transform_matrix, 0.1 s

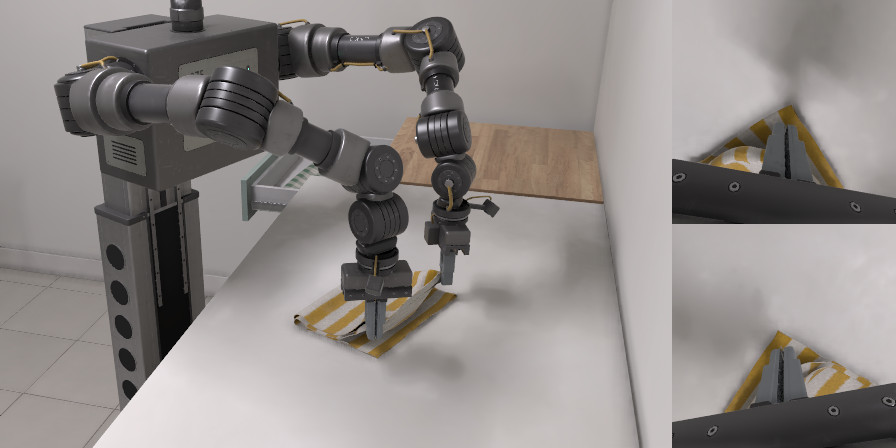R 591 -124 884, 0 0 -100, -71 -70 0, 3. L 592 118 884, 0 0 -100, 70 -71 0, 2. Base. Camera 1222 -1091 1596, -54 73 -41, 80 60 1
right matrix: 0.704 -0.710 0.000 0.591 -0.710 -0.704 0.003 -0.124 -0.002 -0.002 -1.000 0.884; gripper: 0.003
left matrix: 0.711 0.703 -0.001 0.592 0.703 -0.711 -0.003 0.118 -0.003 0.002 -1.000 0.884; gripper: 0.002
base: 0.000 0.000 0.000

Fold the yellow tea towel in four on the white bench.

right matrix: 0.704 -0.710 -0.001 0.593 -0.710 -0.704 0.001 -0.124 -0.002 0.000 -1.000 0.876; gripper: 0.004
left matrix: 0.711 0.703 -0.002 0.594 0.703 -0.711 -0.001 0.118 -0.002 0.000 -1.000 0.875; gripper: 0.000
